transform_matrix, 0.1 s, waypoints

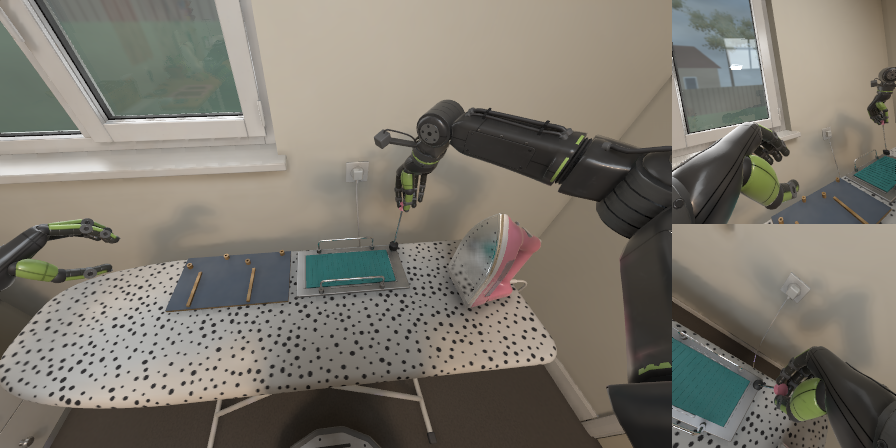R 571 -228 1043, -31 2 -95, 95 -5 -31, 7, tips 12 37 124, 21 63 125, 4 53 125, -13 53 122, -28 55 109. L 426 372 1096, 37 -68 -63, -79 14 -60, 36, tips 15 -22 124, 21 -73 126, 4 -72 125, -13 -73 121, -28 -75 109. Base. Head -6 43. Camera 105 -8 1432, 73 -7 -68, -10 -100 0
right matrix: 0.058 0.948 -0.314 0.571 0.998 -0.054 0.020 -0.228 0.002 -0.314 -0.949 1.043; gripper: 0.007; thumb: 0.012 0.037 0.124; index: 0.021 0.063 0.125; middle: 0.004 0.053 0.125; ring: -0.013 0.053 0.122; little: -0.028 0.055 0.109
left matrix: -0.496 -0.785 0.370 0.426 -0.721 0.136 -0.679 0.372 0.483 -0.604 -0.634 1.096; gripper: 0.036; thumb: 0.015 -0.022 0.124; index: 0.021 -0.073 0.126; middle: 0.004 -0.072 0.125; ring: -0.013 -0.073 0.121; little: -0.028 -0.075 0.109
base: 0.000 0.000 0.000
head: -0.098 0.750

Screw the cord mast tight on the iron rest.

right matrix: 0.720 0.657 -0.221 0.572 0.693 -0.688 0.215 -0.224 -0.011 -0.308 -0.951 1.041; gripper: 0.000; thumb: 0.016 0.049 0.120; index: 0.021 0.057 0.124; middle: 0.004 0.051 0.124; little: -0.028 0.056 0.109
left matrix: -0.496 -0.785 0.370 0.427 -0.721 0.135 -0.680 0.373 0.484 -0.604 -0.633 1.096; gripper: 0.035; thumb: 0.015 -0.021 0.124; index: 0.021 -0.072 0.125
head: -0.100 0.750
